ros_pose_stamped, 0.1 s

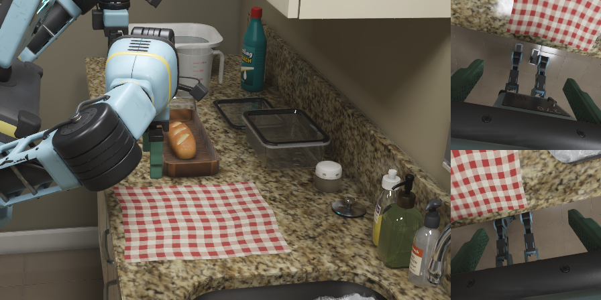R 397 -170 224, 0 0 -100, 0 -100 0, 110. L 352 97 321, 0 0 -100, 0 -100 0, 110. Base. Camera 247 -1421 787, 21 90 -40, 98 -21 4
right_pose: {position: {x: 0.3975, y: -0.1696, z: 0.2238}, orientation: {x: -1.000, y: 0.000, z: 0.000, w: 0.001}}
right_gripper: {position: 0.1100}
left_pose: {position: {x: 0.3524, y: 0.0973, z: 0.3215}, orientation: {x: 1.000, y: 0.000, z: 0.000, w: 0.000}}
left_gripper: {position: 0.1100}
base: {forward: 0.0000, left: 0.0000, turn_left: 0.000}

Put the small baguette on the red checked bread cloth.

right_pose: {position: {x: 0.3974, y: -0.1694, z: 0.2238}, orientation: {x: -1.000, y: 0.000, z: 0.000, w: 0.000}}
left_pose: {position: {x: 0.3570, y: 0.1045, z: 0.3165}, orientation: {x: 1.000, y: -0.022, z: 0.000, w: 0.000}}
base: {forward: -0.0002, left: 0.0002, turn_left: 0.000}
